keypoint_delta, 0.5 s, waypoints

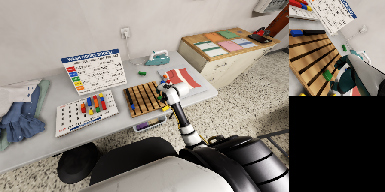R 135 582 431, 8 98 17, -61 -8 79, 44, tips 15 17 124, 24 77 126, 6 76 125, -10 40 66, -22 40 59. Base. Head -17 52. Camera 1419, 1 81 58, 100 -1 0

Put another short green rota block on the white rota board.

R513499514458504468487502494t500500500i500500500m500501500l500500499 B500500500 E500499
